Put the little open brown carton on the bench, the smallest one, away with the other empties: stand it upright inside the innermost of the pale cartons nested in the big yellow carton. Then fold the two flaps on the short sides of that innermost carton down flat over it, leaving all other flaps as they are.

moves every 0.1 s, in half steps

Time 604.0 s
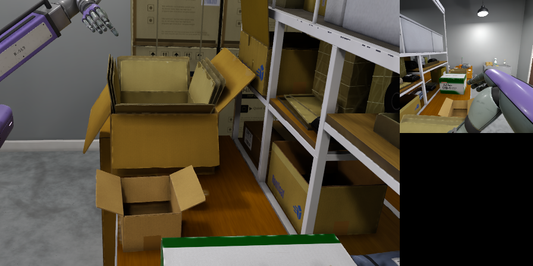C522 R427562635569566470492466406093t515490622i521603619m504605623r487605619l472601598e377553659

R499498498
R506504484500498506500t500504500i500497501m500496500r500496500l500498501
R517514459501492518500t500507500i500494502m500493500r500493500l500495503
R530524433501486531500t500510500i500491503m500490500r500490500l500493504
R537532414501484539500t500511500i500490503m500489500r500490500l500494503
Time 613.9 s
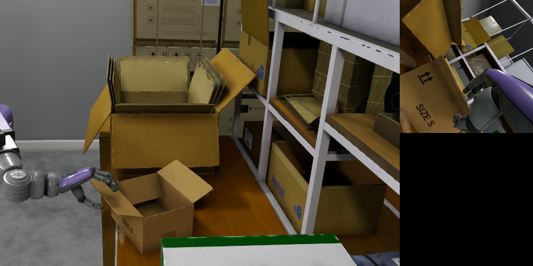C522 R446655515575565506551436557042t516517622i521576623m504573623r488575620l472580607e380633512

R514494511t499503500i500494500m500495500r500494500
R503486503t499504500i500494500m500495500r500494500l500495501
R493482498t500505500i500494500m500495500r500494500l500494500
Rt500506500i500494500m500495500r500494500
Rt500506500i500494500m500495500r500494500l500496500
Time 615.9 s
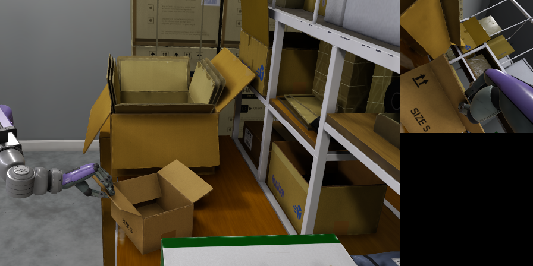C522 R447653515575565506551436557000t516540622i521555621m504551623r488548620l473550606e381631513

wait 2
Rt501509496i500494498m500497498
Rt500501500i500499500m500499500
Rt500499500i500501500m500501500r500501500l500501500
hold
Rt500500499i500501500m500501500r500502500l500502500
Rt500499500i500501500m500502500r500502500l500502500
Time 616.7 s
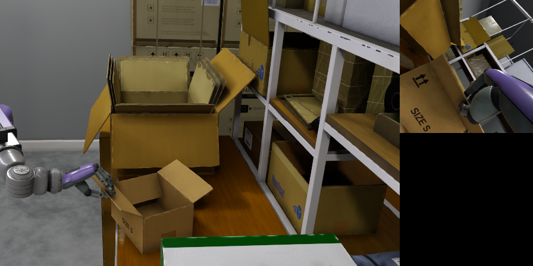C522 R447653515575565506552436557002t516537622i521557621m504552623r488549620l473551606e381631513

Rt500496499i500504500m500505500r500505500l500505501
Rt500490499i500512501m500510500r500511500l500509501
Rt500489500i500517502m500515501r500517500l500516501
Ri500514501m500513500r500516500l500515501
Rr500509499
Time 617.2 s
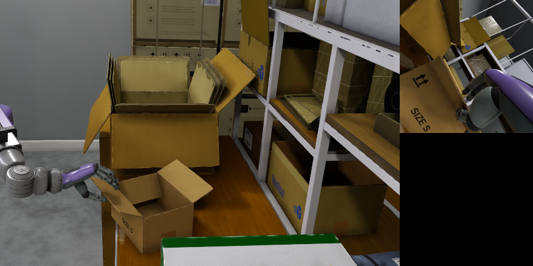C522 R447653515575565506552436557030t516526622i521574623m504568623r488567620l473569608e381631513

Rt499498500i500502500r500505499
Rl500503500
Ri500498500
hold
Ri500497500
Ri500497500
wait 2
Rt500503500m500497500r500498500
Rt500505500i500497500m500495500r500496500l500498500
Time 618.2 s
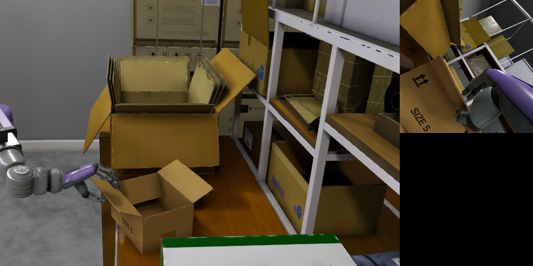C522 R447653515575565506552436557028t515526622i521570623m504569623r488570619l473572608e381631513

Rm500495500
Rt500504500m500495500r500496500l500498500
Rt500504500i500497500m500495500r500496500l500497500
Rm500495500r500496500l500497500
Rt500504500i500497500m500495500r500496500l500497500
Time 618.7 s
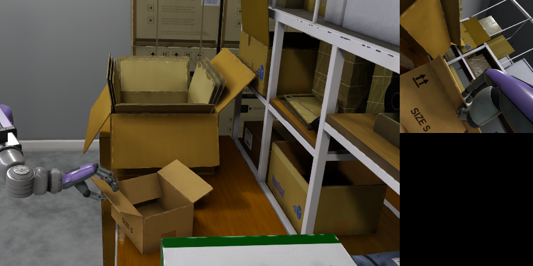C522 R447653515575565506552436557016t515532622i521566623m504561623r488563619l473568608e381631513

Rt500504500i500497500m500495500r500496500l500497500
Rt500504500i500497500m500495500r500496500l500496500
Rt500504500i500497500m500495500r500496500l500494500
Rt500504500i500496500m500495500r500496500l500494500
Rt500504500i500496499m500496500r500496500l500493500
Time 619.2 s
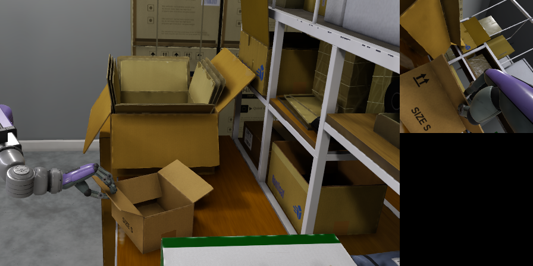C522 R447653515575565506552436557005t515537622i521561622m504553623r488557619l472561608e381631513

Rt500505500i500496499r500496500l500493499
Rt500500499r500496500l500494499
Rt500499499i500501500r500496500
hold
hold
hold
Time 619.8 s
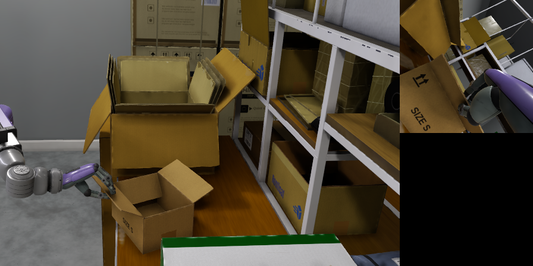C522 R447653515575565506552436557004t515537622i521560622m504552623r488551619l472554607e381631513

Ri500501500
Rt500506499i500503501m500497499r500501500l500501500
Rt501513496i500499500m500495498
Rt502518493i500494499m500494497
Rt502515493m500493496
Rt501514494i500495499m501490496r500499500l500498500
Rt501515494i499494498m501488495r500498500l500497500
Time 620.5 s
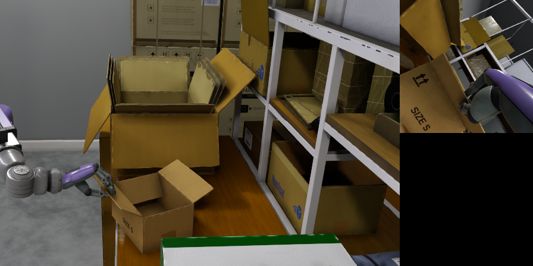C522 R447653515575565506551436557000t516541621i521557622m504552624r488552619l472554607e381631513

Rr500497500
Rt501516493
R500496500t502517493i500497499
R500484500e500484500
R500470500e498472501
